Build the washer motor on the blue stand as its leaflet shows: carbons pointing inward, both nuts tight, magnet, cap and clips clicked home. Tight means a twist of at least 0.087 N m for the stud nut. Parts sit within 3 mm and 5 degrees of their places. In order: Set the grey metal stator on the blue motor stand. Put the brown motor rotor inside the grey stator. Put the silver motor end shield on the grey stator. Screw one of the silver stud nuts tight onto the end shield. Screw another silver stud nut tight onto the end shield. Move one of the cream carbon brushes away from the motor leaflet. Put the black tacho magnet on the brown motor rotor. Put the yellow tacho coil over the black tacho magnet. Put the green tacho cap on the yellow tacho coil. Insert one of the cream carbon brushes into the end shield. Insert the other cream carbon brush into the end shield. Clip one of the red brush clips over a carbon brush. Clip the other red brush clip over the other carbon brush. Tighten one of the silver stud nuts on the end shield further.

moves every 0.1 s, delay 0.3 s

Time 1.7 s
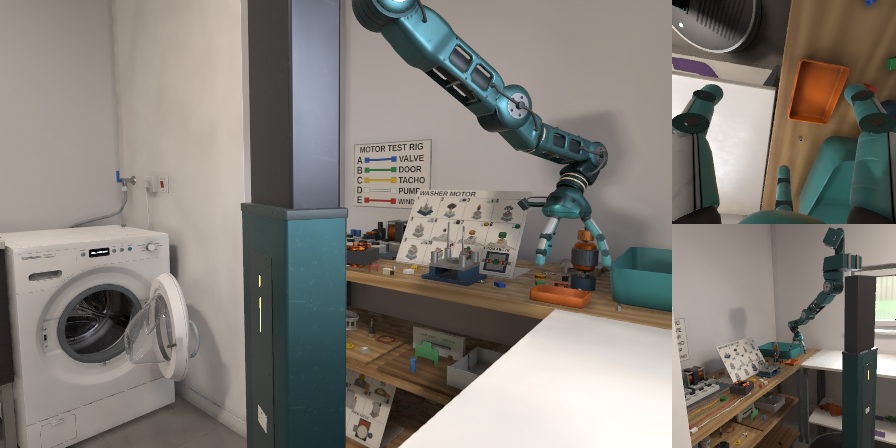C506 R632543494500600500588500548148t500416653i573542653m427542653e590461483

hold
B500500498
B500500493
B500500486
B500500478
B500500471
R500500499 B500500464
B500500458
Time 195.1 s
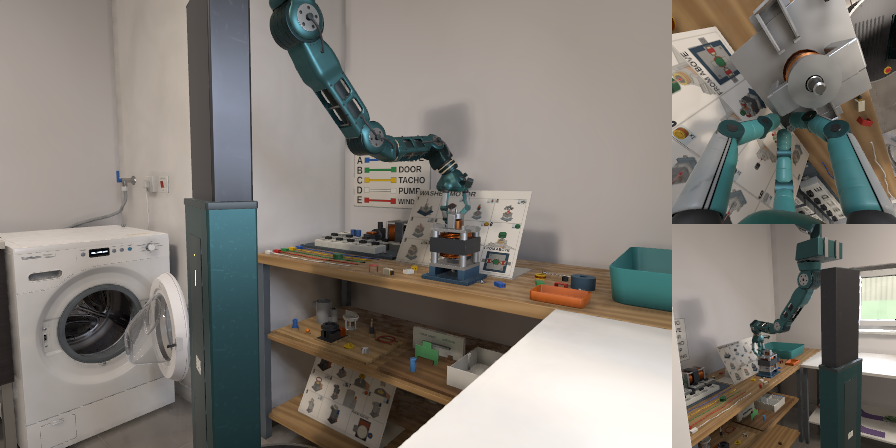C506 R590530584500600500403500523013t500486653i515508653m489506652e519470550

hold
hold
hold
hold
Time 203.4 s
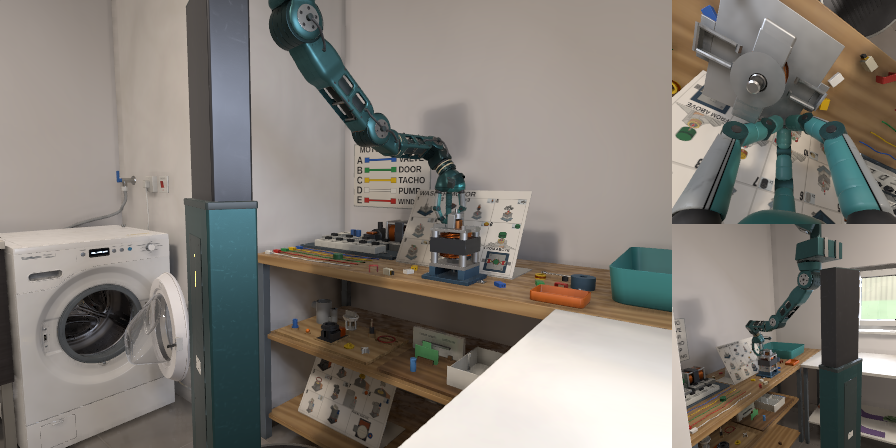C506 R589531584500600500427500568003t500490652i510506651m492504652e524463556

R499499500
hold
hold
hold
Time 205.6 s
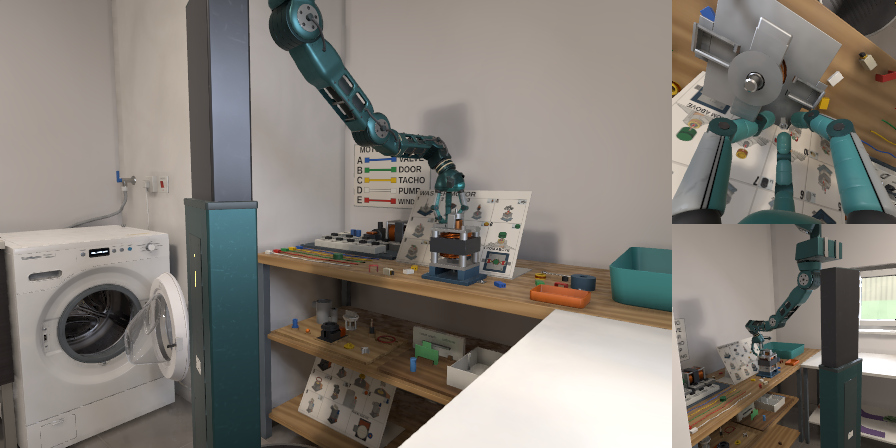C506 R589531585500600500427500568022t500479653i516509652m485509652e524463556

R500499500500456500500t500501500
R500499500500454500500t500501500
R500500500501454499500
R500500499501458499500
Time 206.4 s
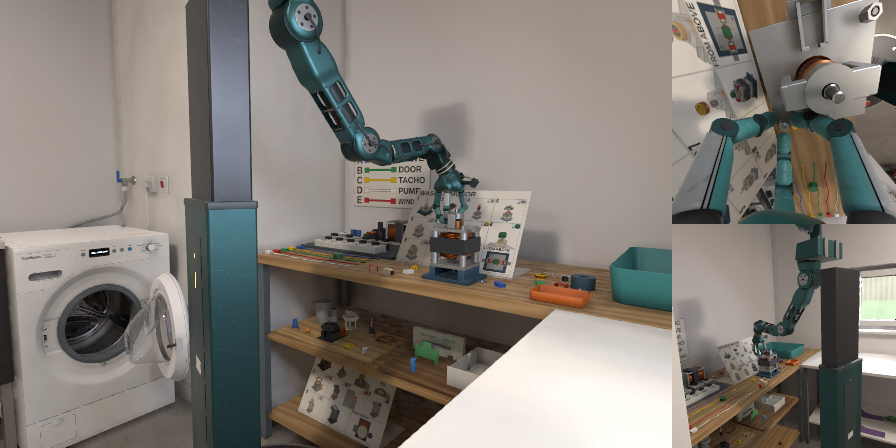C506 R589531584500600500402500481020t500481652i516509652m485509652e516475545

Rt500503500i498499500m501499500
Rt500505500i496498500m503498500
Rt500505500
Rt500505500i496498500m503498500
Rt500505500i496498500m503498500
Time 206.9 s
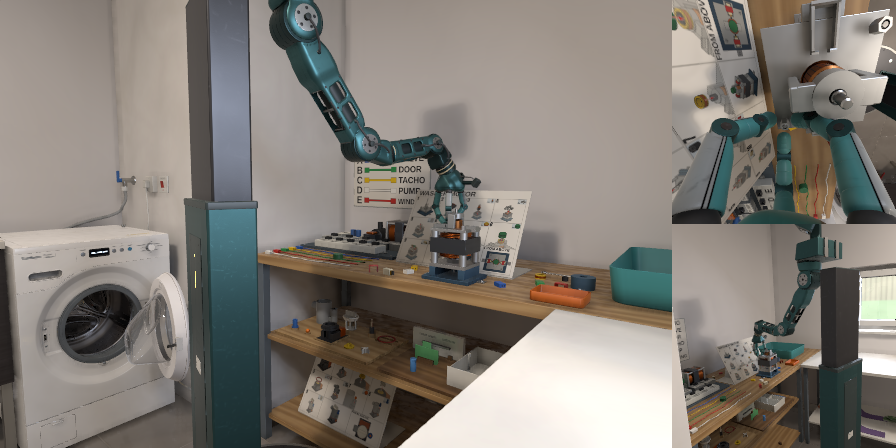C506 R589531585500600500403500477020t500481652i516509652m485509652e516475544

Rt500505500i496498500m503498500
Rt500501500i500500501m503498500
Rt500499500i501500500m504498501
Rt500506497i492496496m506497497
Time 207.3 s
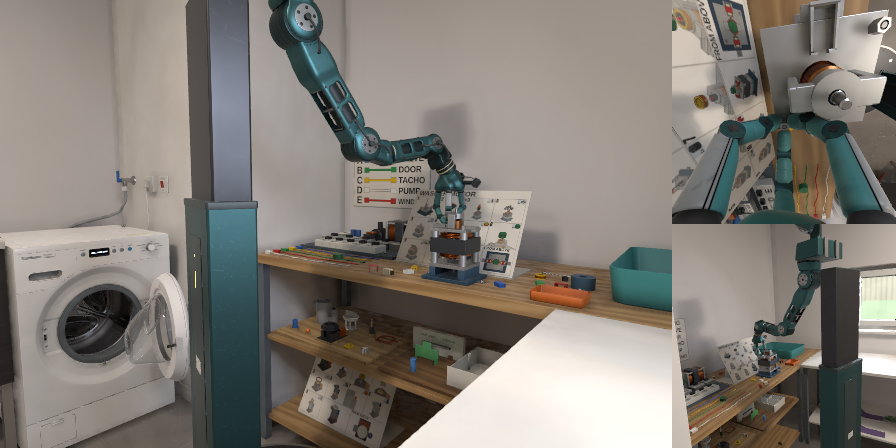C506 R589531584500600500403500477010t500488653i512507652m488507652e516475544

Rt500516491i480489487m517490488
R500500500500501500500t500521488i475485482m522488483
R500500500500509500500i477486483
R500499500500517500500t500520488i476486482m522487483
R500499500500521500500t500522486i473484479m524486480
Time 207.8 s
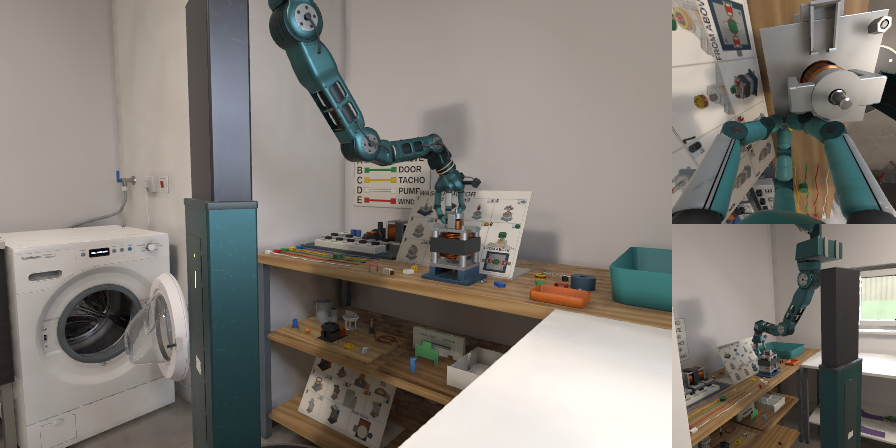C506 R589531584500600500403500477005t500489652i510506652m491505652e516475544

R500499500500522500500t500524484i471483476m527484477
R499499500500523500500t500525483i469482474m529483475
R499499500500523500500t500525484m528484476
R499499500500523500500
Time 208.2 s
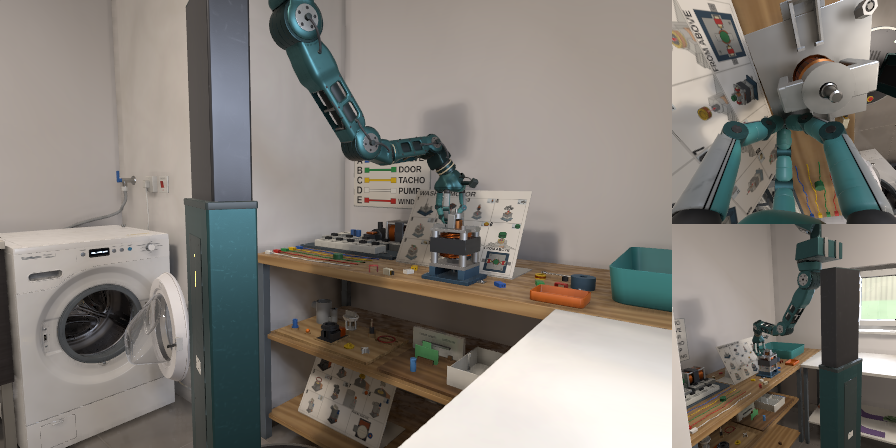C506 R589531584500600500400500496004t500490652i510506652m491505652e517474546

R499499500500523500500
R498499500499523500500
R498499500499523500500
R496500501500522501500t500520487m528484476
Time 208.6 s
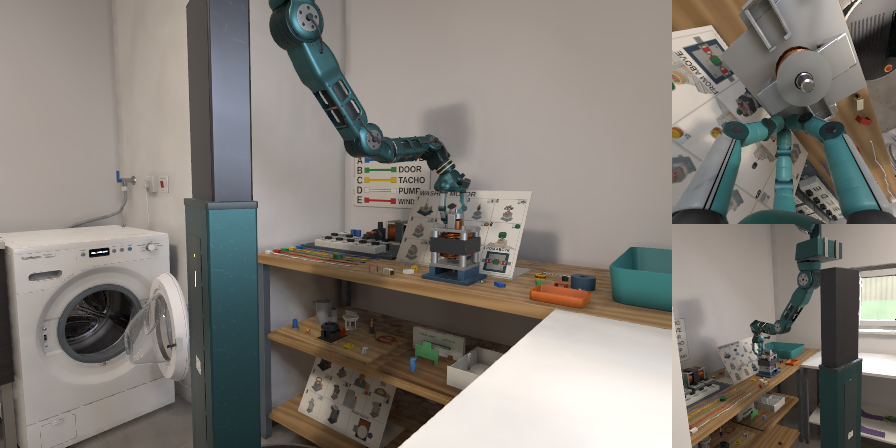C506 R589531584500600501404500528004t500491651i510506652m491505651e519471550

R494501502501521501500t500516490
R494502503500513501500t500509494i467481472m528485477
R495504504t500514490i469482475
hold
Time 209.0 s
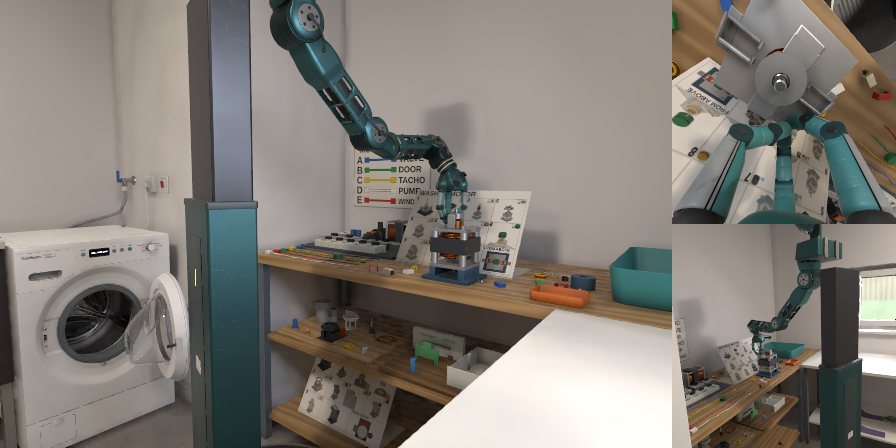C506 R590530584501600500418501557000t500501647i511507653m492505650e522466554

hold
hold
Rt500512491i473484478m526485479
Rt500500498i485492489m514492490
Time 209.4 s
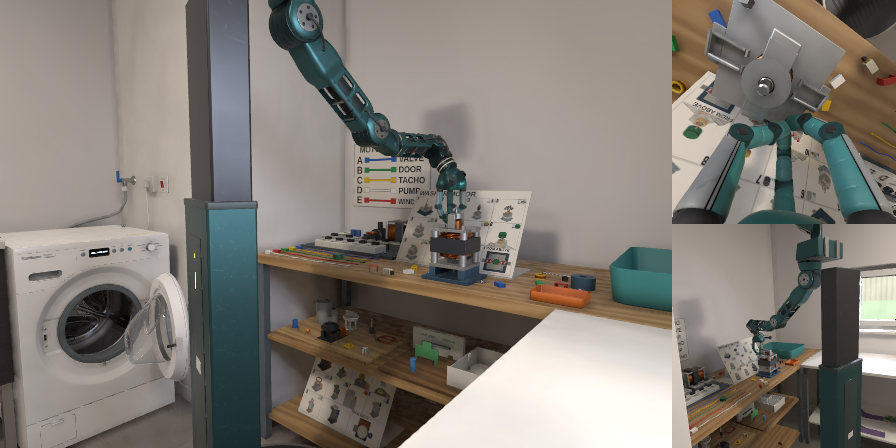C506 R590529583501600500425501567000t500500647i509505652m491505651e524464556

Rt500486504i501501498m498501499
Rt500481506i507504501m493504502
R499505502500500501500t500483506m493504502
Rt500483507
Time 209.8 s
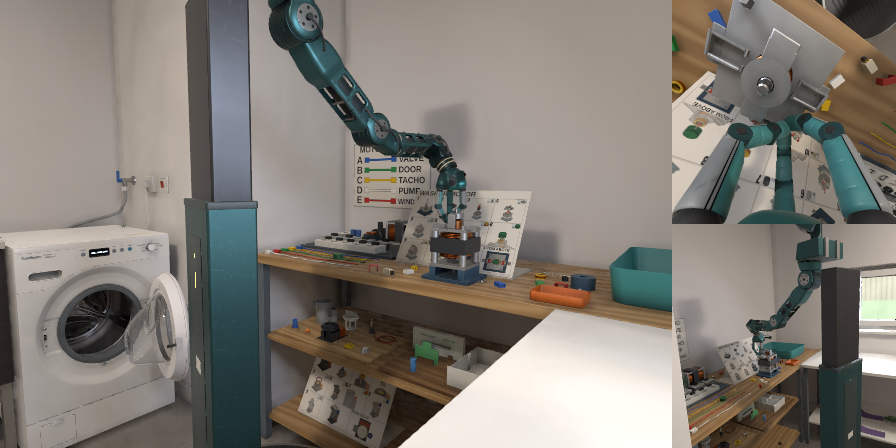C506 R589529584501600500425501567000t500499647i509505651m491505651e524464556

Rt500484506
R502505498
hold
hold
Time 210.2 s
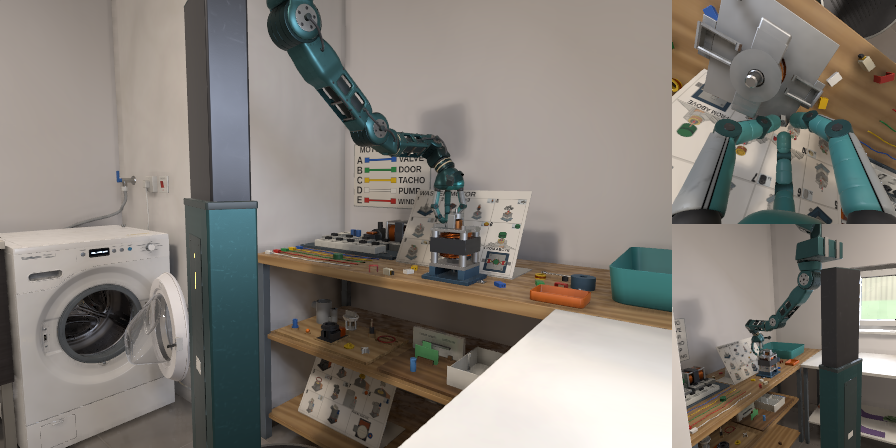C506 R588530585500600500425500567018t500483652i515509652m485509653e524463556

R498499501t500499501
Rt500501500
Rt500502500
Rt500503499
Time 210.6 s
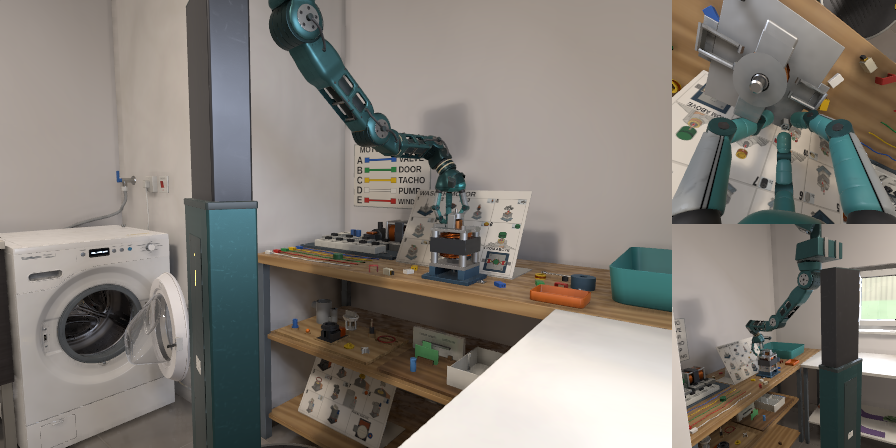C506 R589531584500600500425500567023t500476654i516509652m484509653e524463556

Rt500503499
R500501499t500503499
hold
hold
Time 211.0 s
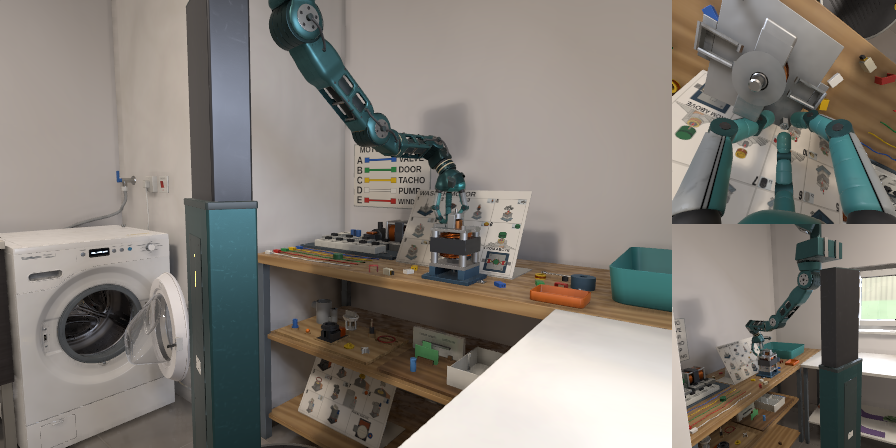C506 R589531584500600500425500566022t500478653i516509652m484509653e524463556

Rt500502500
hold
R499500500500498500500
R499501500500486500500
R499501501500473500500t500500499
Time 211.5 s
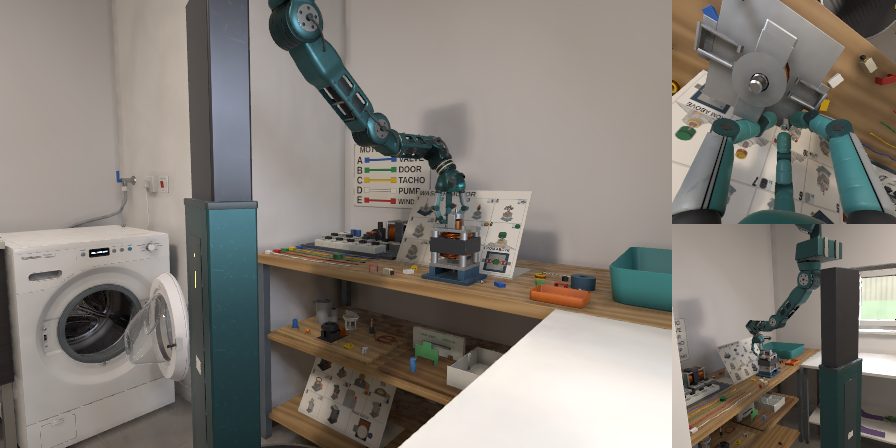C506 R589531584500600500425500566020t500481653i516509652m484509653e524463556

R500501500500465500500
R500501500500464500500t500499500i501501500
R501501499501464499500
R501501499501467499500
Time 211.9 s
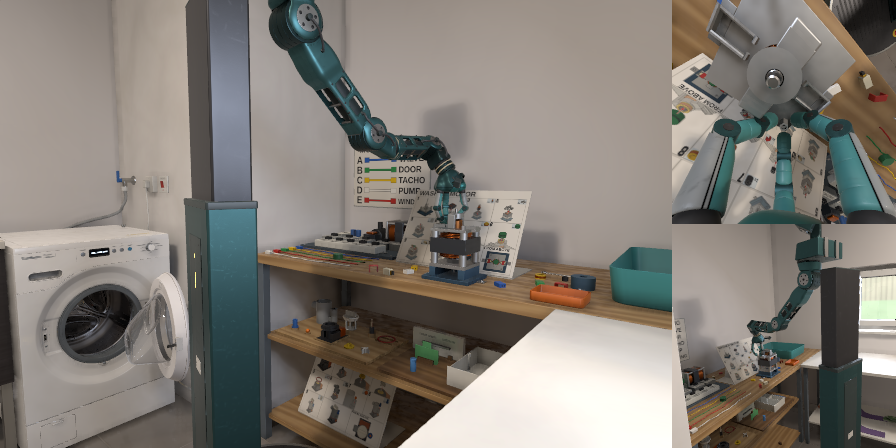C506 R588531585500600500411500546019t500482652i515509652m484509653e521467554

R501500499500479499500
R500500500500491500500
Rt500499500
hold
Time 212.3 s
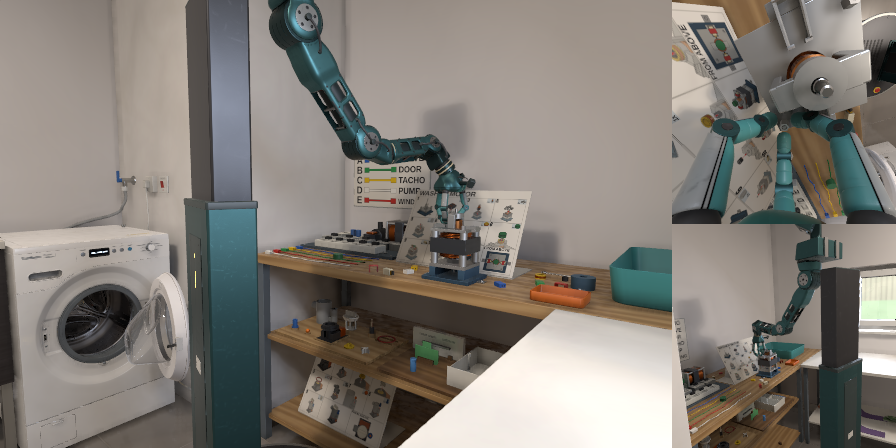C506 R589531584500600500400500499020t500482652i516509652m484509653e517473547

Rt500503500i498499500m503498500
Rt500505500i496498500m505497500
hold
Rt500505500i496498500m505497499
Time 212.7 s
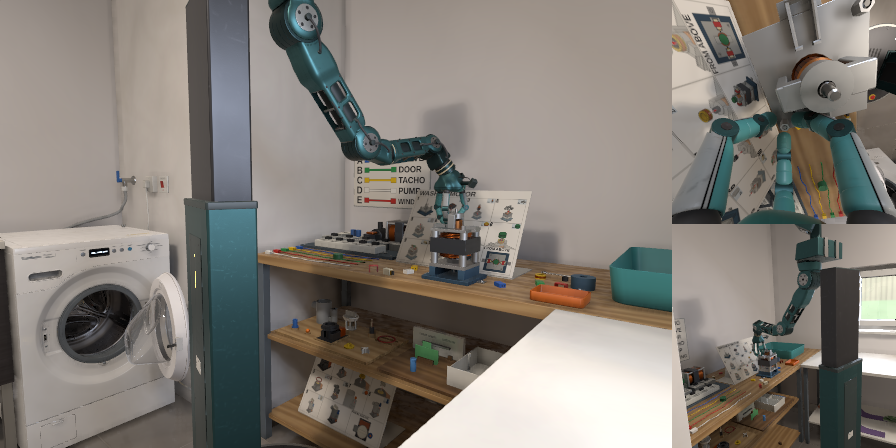C506 R589531585500600500400500495021t500481652i516509652m484509653e516474546

Rt500505500i496498500m501499499
Rt500505500i496498500
Rt500499500i498499500
Rt500509495i488493493m514492492
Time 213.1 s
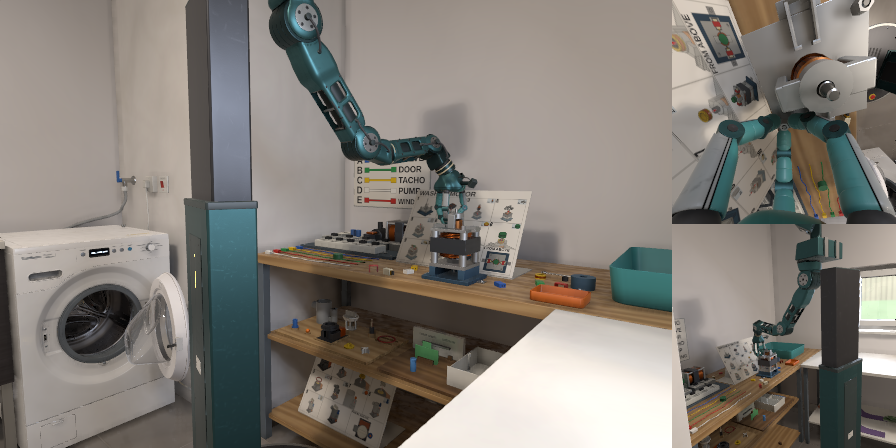C506 R589531585500600500400500495011t500487652i512507652m488507653e516474546

Rt500519488i477487483m525486483
Rt500520488i477487482m524486483
R500500500500502500500t500517490i479488485m521488486
R500500500500507500500
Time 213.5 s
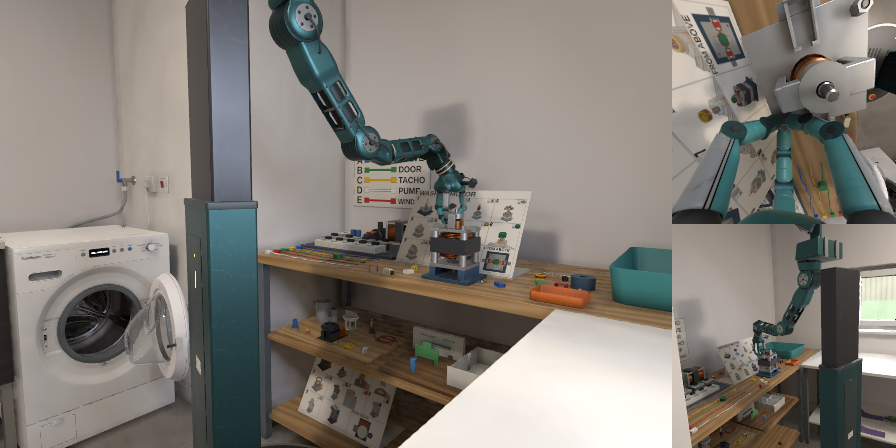C506 R589531584500600500400500495006t500489652i510506652m491505651e516474546

R500500500500513500500
R500500500500517500500
R500500500500518500500t500518489i478487484m522487484
R500500500500518500500t500521487i476485481m525485481
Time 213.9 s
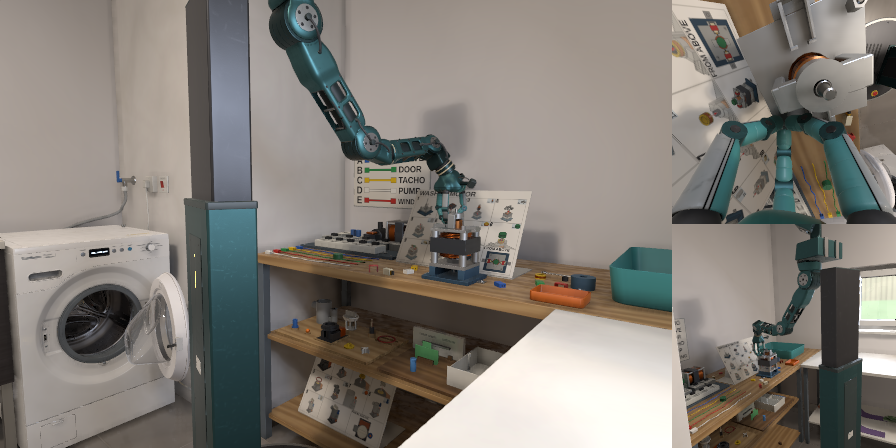C506 R589531584500600500400500502004t500490652i509505651m491505651e517474547

R500500500500517500500t500523485i473484478m527484478
R500500500500511500500t500524484i472483476m529483476
R500500500500505500500i472483476
Ri472483476
